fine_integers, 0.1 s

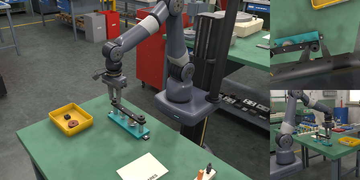R 479 -43 919, 0 0 -100, 10 -100 0, 36. Base. Camera 999 660 1475, -58 -64 -51, -74 67 1
47874,-4341,91888,-31371,-1532,1,3623,0,0,0

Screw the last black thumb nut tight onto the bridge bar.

47862,-4383,91845,-31342,-2079,11,4323,-8,5,2
